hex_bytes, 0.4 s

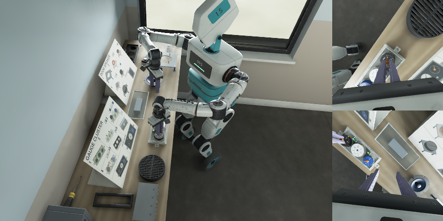R -46 1049 1118, -1 100 -1, -50 0 87, 65. L -10 1163 848, 0 100 0, -76 0 -65, 12. Base. Camera 1225, 2 75 66, 100 -3 0

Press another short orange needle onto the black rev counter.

8008008008008008007EE8008058D8800800800F26800800800
